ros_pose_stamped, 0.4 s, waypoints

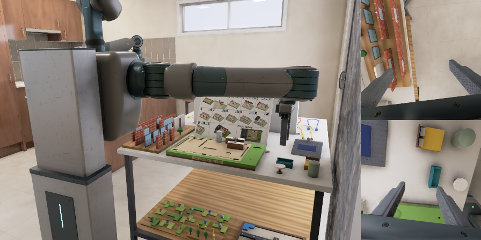R 489 -628 92, 0 1 -100, -100 9 1, 71. L 692 234 283, 0 0 -100, 0 100 0, 128. Base. Camera -719 -655 478, 89 39 -25, 39 -92 -2
right_pose: {position: {x: 0.4891, y: -0.6281, z: 0.0920}, orientation: {x: -0.674, y: 0.739, z: 0.004, w: 0.001}}
right_gripper: {position: 0.0714}
left_pose: {position: {x: 0.6925, y: 0.2335, z: 0.2832}, orientation: {x: 0.000, y: -1.000, z: -0.001, w: 0.001}}
left_gripper: {position: 0.1280}
base: {forward: 0.0000, left: 0.0000, turn_left: 0.000}

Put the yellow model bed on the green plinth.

right_pose: {position: {x: 0.4679, y: -0.7454, z: 0.0461}, orientation: {x: -0.669, y: 0.743, z: 0.001, w: 0.001}}
left_pose: {position: {x: 0.6924, y: 0.2334, z: 0.2833}, orientation: {x: 0.000, y: -1.000, z: 0.000, w: 0.001}}
